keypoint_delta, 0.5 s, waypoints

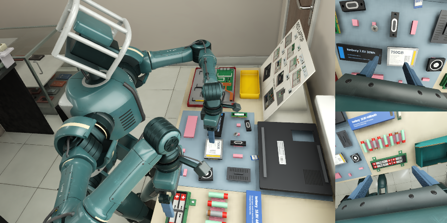R -74 613 390, -1 100 0, -21 0 -98, 110. L 66 799 754, 0 100 0, -35 1 -94, 68. Base. Camera 866, -10 66 75, 99 15 0

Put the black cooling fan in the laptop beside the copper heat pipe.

R500499500 L451510356521500495478501505 B500500500
